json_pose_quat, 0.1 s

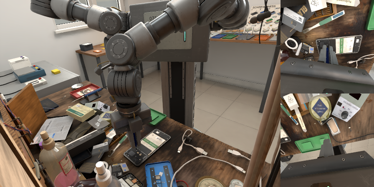R 367 -140 92, 0 0 -100, -42 -91 0, 0. L 570 -5 43, 0 0 -100, -72 69 0, 8. Base. Camera 915 199 425, -80 -38 -47, -37 92 -11
{"right": {"position": [0.367, -0.140, 0.092], "rotation": [0.001, 0.976, -0.216, 0.001], "gripper": 0.000}, "left": {"position": [0.570, -0.005, 0.043], "rotation": [0.002, -0.393, 0.920, 0.000], "gripper": 0.008}, "base": [0.000, 0.000, 0.000]}

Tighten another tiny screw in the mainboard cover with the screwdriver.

{"left": {"position": [0.571, -0.005, 0.045], "rotation": [0.002, -0.483, 0.876, 0.001], "gripper": 0.000}}
